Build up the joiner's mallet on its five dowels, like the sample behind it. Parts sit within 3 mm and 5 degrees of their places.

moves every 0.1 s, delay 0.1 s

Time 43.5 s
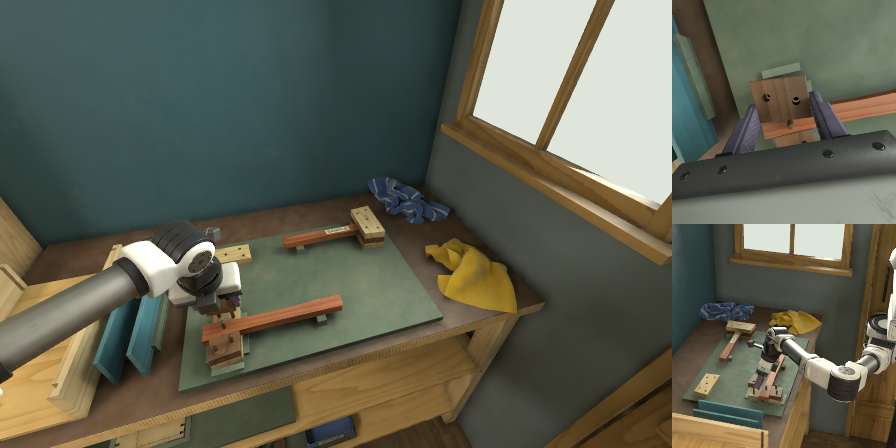C537 R439626345491595529596500529057e405563247

R500502500
R500501501
R501501501
R501502500
hold
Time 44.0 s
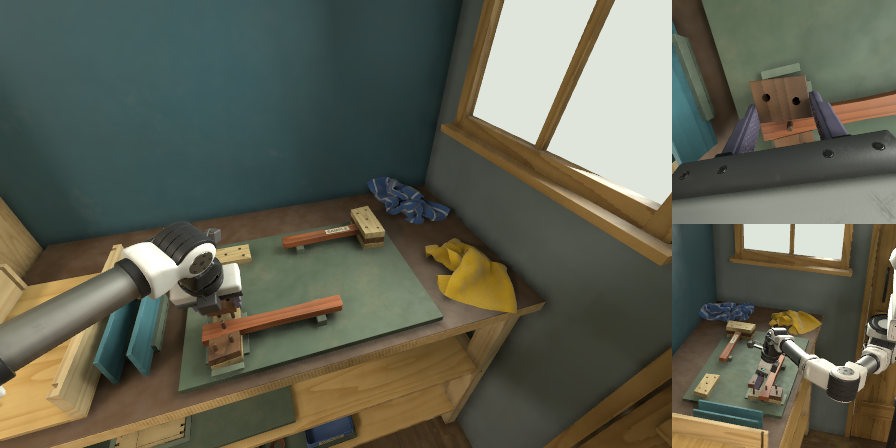C537 R440626345491595529596500529057e405564248

R500501500
hold
hold
R500505500
R500509500
R500510500
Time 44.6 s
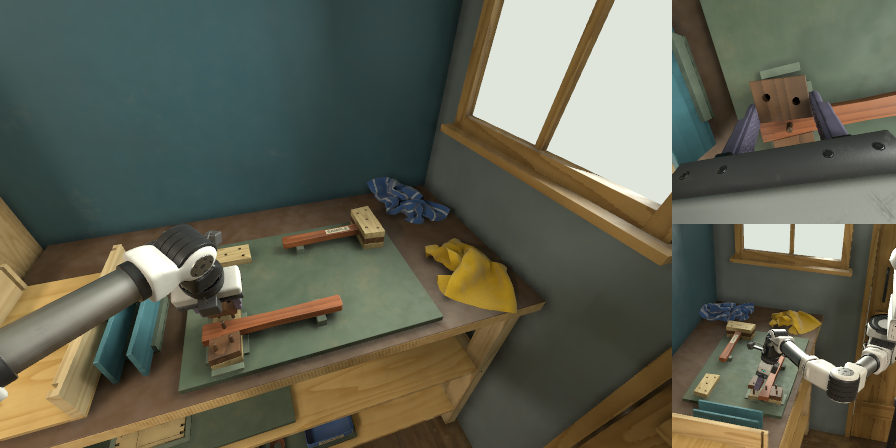C537 R439628345491595529596500529057e405564248

R500509500
R500509500
R500509500
R500509500
R500508500
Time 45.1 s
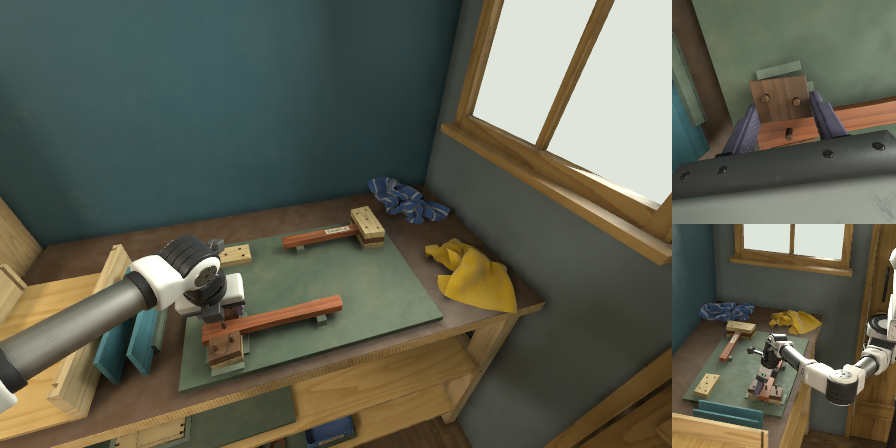C537 R439633345491595529596500529057e404567248

R500506500
R500505500
R500504500
R500504500499500499500
hold
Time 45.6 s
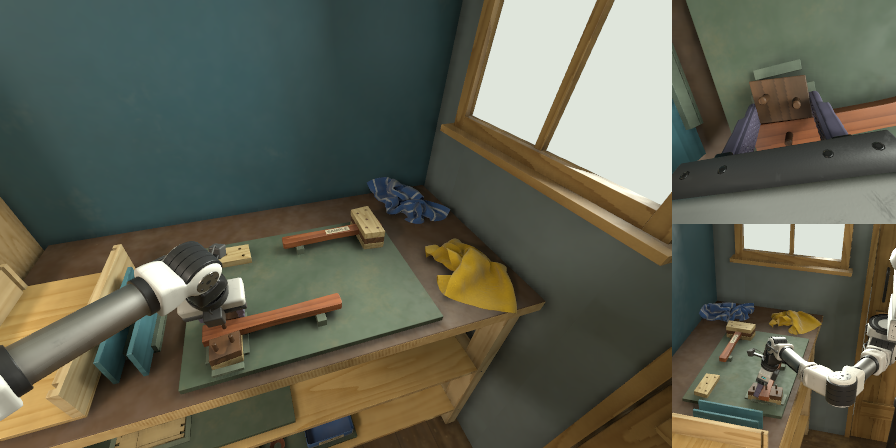C537 R439636345491595529596501529057e404568249

hold
R500502500501499500500
R500501500
R500500500
R500498500
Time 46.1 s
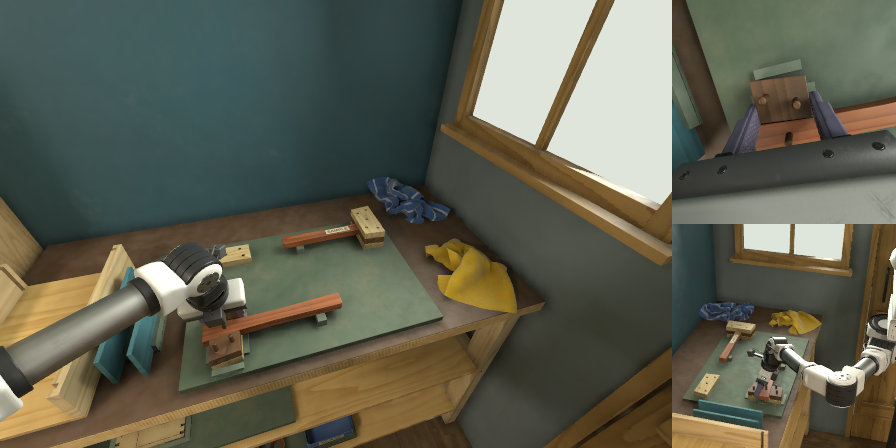C537 R439636345491595530596500529057e404568248

R500497500
R500497500
R500498500
hold
hold
hold
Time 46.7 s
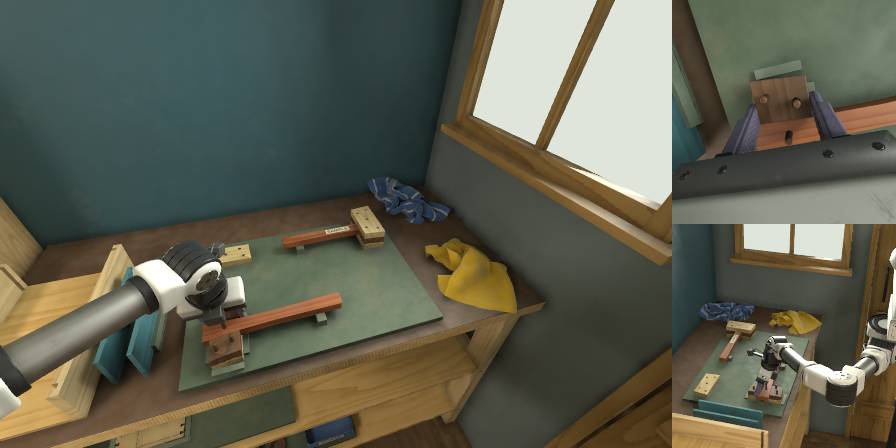C537 R439635345491595529596500530057e404568248

R500502501
R500504501
R500504501
R500503500
hold
hold
